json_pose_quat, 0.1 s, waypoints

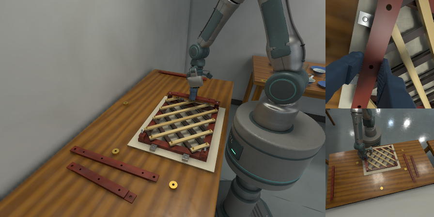R 330 -247 75, 5 11 -99, 38 91 12, 29. Base. Camera 522 604 576, -3 -83 -56, -100 2 2
{"arm": {"position": [0.330, -0.247, 0.075], "rotation": [0.011, 0.197, 0.978, 0.061], "gripper": 0.029}, "base": [0.000, 0.000, 0.000]}

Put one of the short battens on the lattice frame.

{"arm": {"position": [0.330, -0.246, 0.069], "gripper": 0.020}}
